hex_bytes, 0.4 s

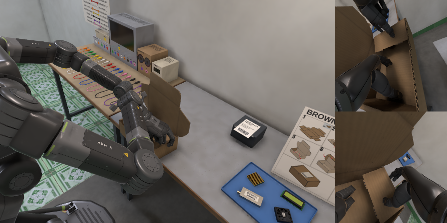R 7 674 660, 9 100 -2, 97 -9 -24, 62, tips 15 8 124, 24 87 125, 6 84 125, -10 40 66, -22 39 59. L -77 740 781, 2 100 -1, -89 2 46, 91, tips 16 8 124, 24 -97 126, 6 -99 124, -10 -40 65, -21 -40 58. Base. Camera 1555, 3 61 79, 100 -6 0

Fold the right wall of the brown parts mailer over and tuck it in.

7F18148CD7E87FB8B574C7FD82480B7FF8337FF7FF7B6801800800800800800800800800800800800800353800800800800800800800800800800800800800800800800800800
